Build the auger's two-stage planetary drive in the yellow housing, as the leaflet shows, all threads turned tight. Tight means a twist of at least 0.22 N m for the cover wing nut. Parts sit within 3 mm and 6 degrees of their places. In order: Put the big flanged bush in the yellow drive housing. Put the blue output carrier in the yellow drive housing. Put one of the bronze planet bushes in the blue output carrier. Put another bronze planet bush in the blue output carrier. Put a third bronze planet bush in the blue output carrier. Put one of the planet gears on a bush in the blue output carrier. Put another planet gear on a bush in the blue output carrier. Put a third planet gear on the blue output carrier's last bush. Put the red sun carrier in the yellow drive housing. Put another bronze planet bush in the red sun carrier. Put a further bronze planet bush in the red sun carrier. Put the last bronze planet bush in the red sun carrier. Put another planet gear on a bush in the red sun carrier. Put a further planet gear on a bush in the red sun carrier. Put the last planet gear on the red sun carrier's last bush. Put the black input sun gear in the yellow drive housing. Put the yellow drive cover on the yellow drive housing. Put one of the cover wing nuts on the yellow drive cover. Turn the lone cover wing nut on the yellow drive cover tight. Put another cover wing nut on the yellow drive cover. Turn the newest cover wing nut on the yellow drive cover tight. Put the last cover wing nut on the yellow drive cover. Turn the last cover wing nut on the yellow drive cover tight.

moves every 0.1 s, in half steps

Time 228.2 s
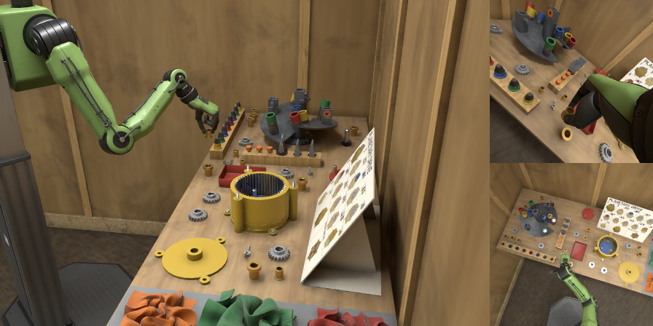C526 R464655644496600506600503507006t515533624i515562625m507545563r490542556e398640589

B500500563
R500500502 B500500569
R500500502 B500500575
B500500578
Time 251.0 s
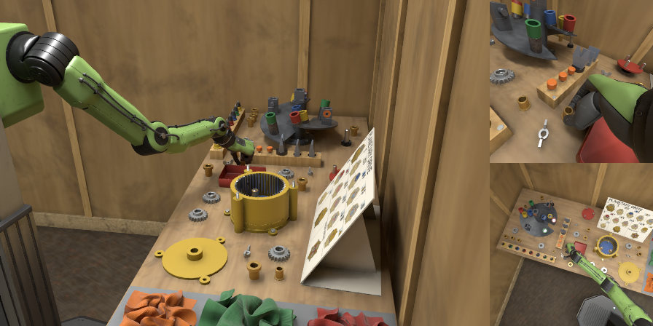C526 R494687641494593537599500514007t515531624i515563626m507545565r490542557e431628560

Rt500498500i500502500
Rt500497500i500503500
hold
Rm500500502r500499503
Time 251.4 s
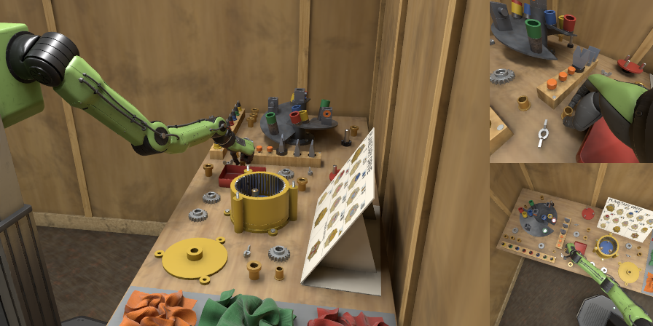C526 R494687641494593537599500514012t515528624i515566626m507545565r490541557e431628560

Rm500499505r500499505
Rm500500504r500499506
Rm500501504r500500505
Rm500500502r500500504
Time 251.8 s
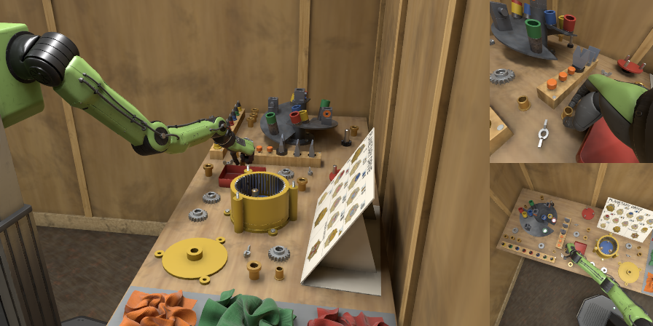C526 R494687641494593537599500514012t515528624i515566626m507545570r490540564e431628560

R500500498m500500502
R501500496m499500502
hold
Rm500500502
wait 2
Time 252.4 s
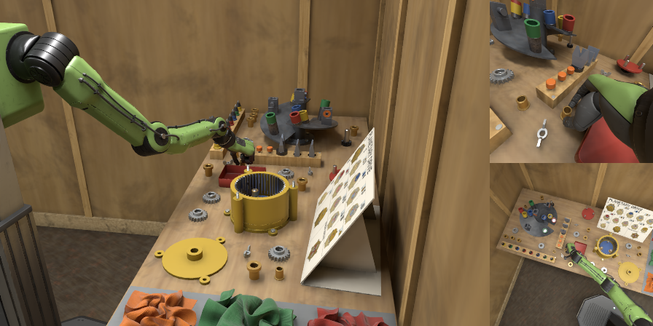C526 R495687641495593537599500514012t515528624i515566626m506544573r490540566e431628559

Rt500505500i500494500m500499501
hold
Rt500505500i500493500
Rt500501500i500497499
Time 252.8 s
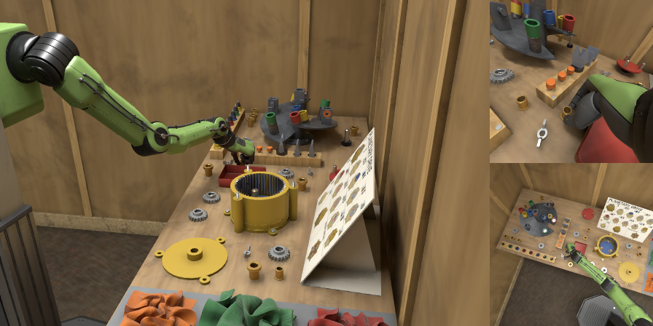C526 R495687641495593537599500514006t515531625i515561626m506543574r490540566e431628559

Rt501505499i501493498m500500499r500500499
Rt501509497i502490497m500500497r500500497
Rt501510497
Rt501511497i502490497m500500497r500500497
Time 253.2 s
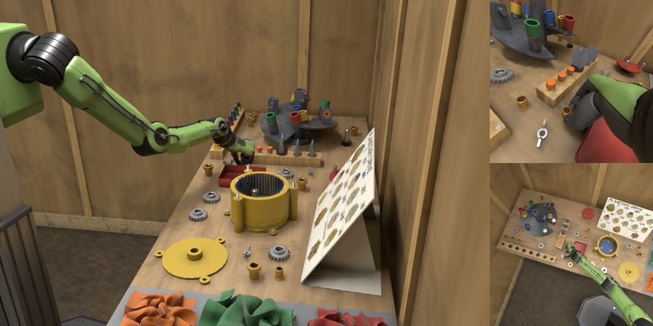C526 R495687641495593537599500514004t515532624i516560626m506543572r490540563e431628559

Ri501490497m500500497r500500497
Rm500500497
Rm500500497r500500497
Ri502489497m500500497
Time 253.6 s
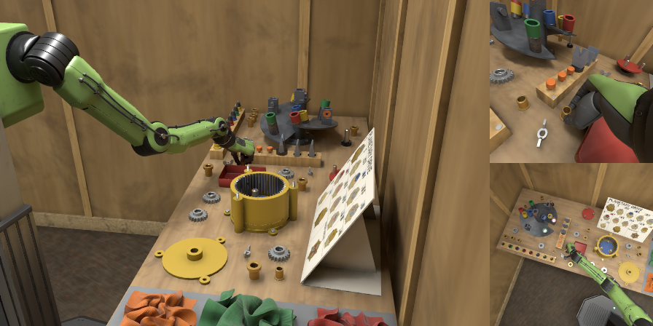C526 R495687641495593537599500514004t515532624i516560626m507544568r490540559e431628559

Rt501511497m500500497r500501497
R500490500m500500497
R500472502500502500500
R507450495500508500500m500501498r500501499
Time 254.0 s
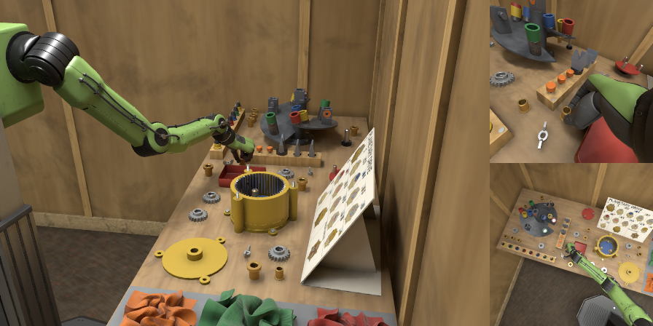C526 R495683641495593537599500513004t515532624i516560626m507544565r490541557e431629559

R516432484498516502500
R526424467495524505500
R532422454493530505500m500501499r500501499
R533422444491534505500
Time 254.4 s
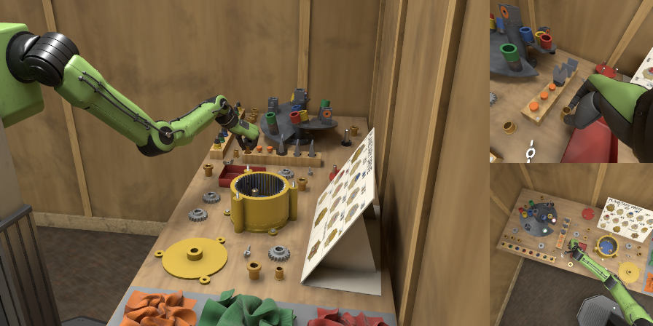C526 R501667633499594534600503494005t515532624i516560626m507545563r490543556e436627555

R530420439491534505500
R526420437492536503500
R521422434494536501500
R517436430494536501500
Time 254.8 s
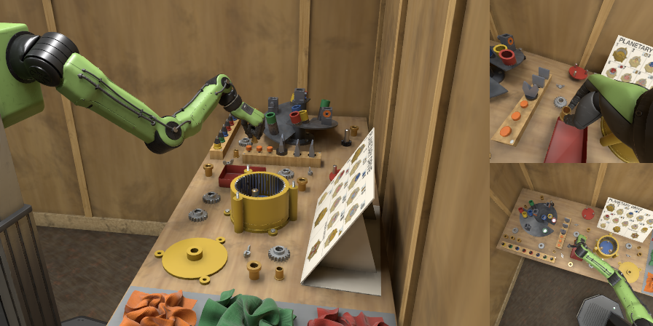C526 R506651620505596529595504469005t515532624i516560626m507546563r490543556e443622551

R516458421492534501500
R519484414490534499500
R522506406490534497500
R525516402491534495500
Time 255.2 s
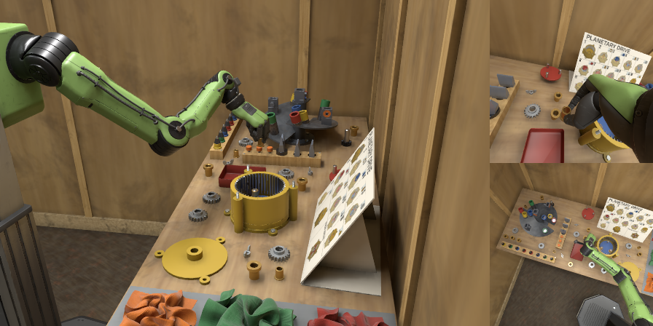C526 R511649601513597520584500446005t515532624i516560626m507546563r490543556e447620542

R525516400489534493500
R523510400489532491500
R521506402489532489500
R519500402490532487500
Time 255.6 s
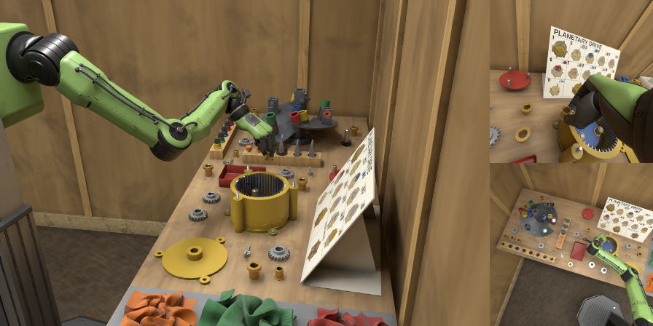C526 R516651580524597509568489428005t515532624i516560626m507546563r490543556e450617531

R518494404488532484500
R518488406488530482500
R516484409488528480500
R513482415488526480500
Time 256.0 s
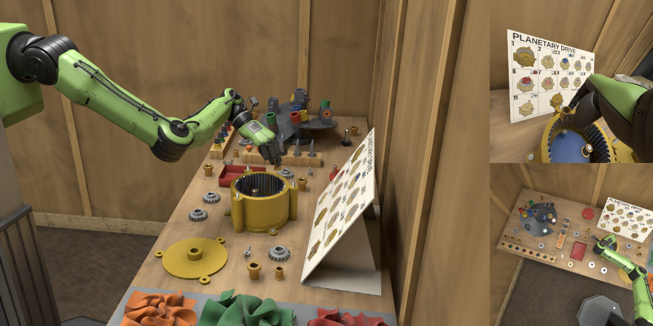C526 R521649560537593495549476416005t515532624i516560626m507546563r490543556e453613520

R510478425490524481500
R508478440492520483500
R506482456494514487500
R503490474495508493500
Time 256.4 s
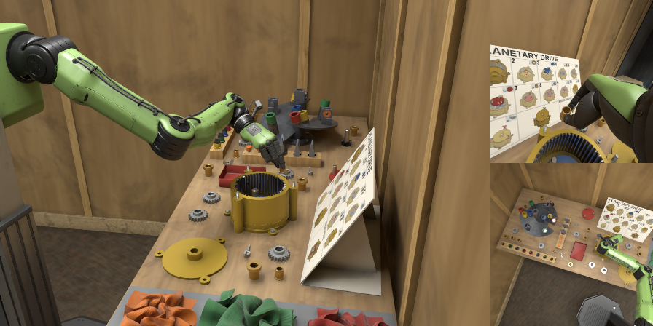C526 R523645548546587485535466412005t515532624i516560626m507546563r490543556e455609514

R501496490
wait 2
R498498500
hold
Rt502511497 B496500503
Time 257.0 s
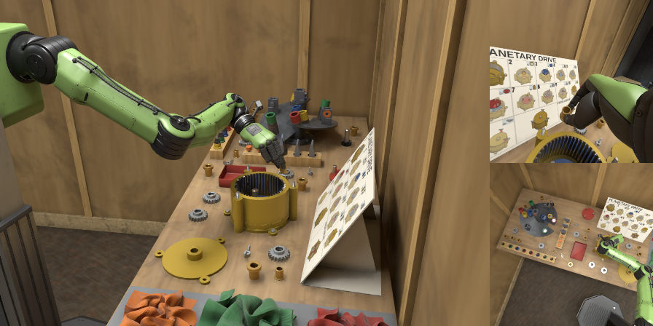C526 R523644547546587484534466412005t515532624i516560626m507546563r490543556e455608513

R500500500 B485500514
B469499529
R497496496 B454498541
R495494495 B446498547
